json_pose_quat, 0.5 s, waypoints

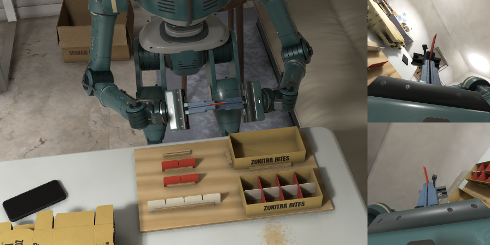R 450 23 225, 20 95 23, 71 2 -71, 1. L 435 49 210, 26 -94 23, -70 -2 71, 1. Base. Camera 1681 -139 1301, -74 5 -67, 11 99 -4
{"right": {"position": [0.450, 0.023, 0.225], "rotation": [0.693, -0.598, -0.171, -0.363], "gripper": 0.001}, "left": {"position": [0.435, 0.049, 0.210], "rotation": [0.685, 0.602, -0.150, 0.382], "gripper": 0.001}, "base": [0.000, 0.000, 0.000]}

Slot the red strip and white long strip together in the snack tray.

{"right": {"gripper": 0.013}, "left": {"gripper": 0.000}}
